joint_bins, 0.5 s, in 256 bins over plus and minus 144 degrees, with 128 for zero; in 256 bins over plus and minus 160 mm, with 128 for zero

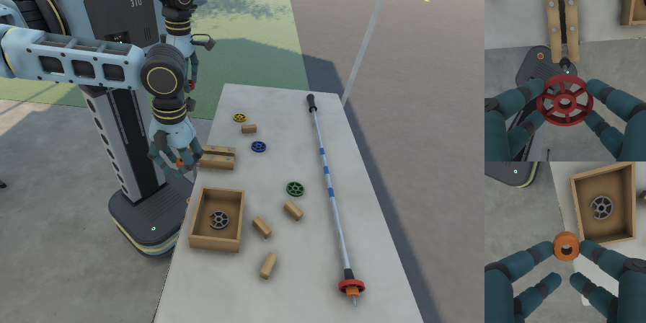R joints 104 35 -107 85 -76 84 -157, 524 -169 994, -4 0 -100, 91 40 -3, 22, tips 18 -18 130, 19 21 131, -19 12 129, -19 -12 129. L joints 123 23 -104 118 -62 77 30, 329 19 1055, 0 0 -100, 52 -85 0, 39, tips 19 28 130, 19 -28 130, -19 -29 131, -19 28 131. Torso joints 706. Base. Camera 881 -393 1399, -45 57 -69, 75 66 6

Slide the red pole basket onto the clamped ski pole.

128 128 128 128 128 128 128 16 128 128 128 128 128 128 128 128 128 128 128 128 123 125 121 129 120 121 131 55 128 129 128 129 128 127 129 129 127 129 129 128 129 128 128 128
